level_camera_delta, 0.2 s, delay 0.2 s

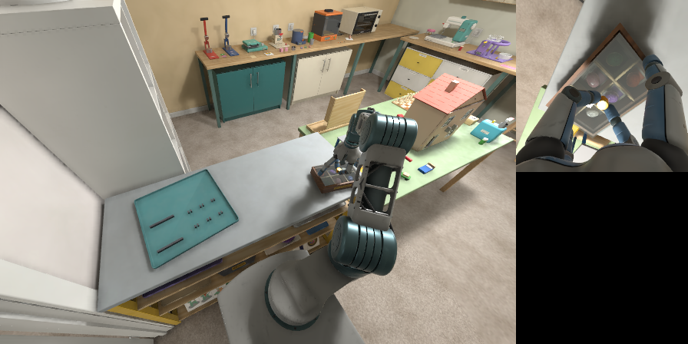R 390 687 623, 2 100 3, -23 -2 97, 16, tips 0 -16 157, 97 0 156, 0 19 157, -98 0 156. Base. Head -25 49. Camera 1565, 0 75 66, 100 0 0

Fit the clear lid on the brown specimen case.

R497503496499500500485t500511495i500500500m500482490r500500500
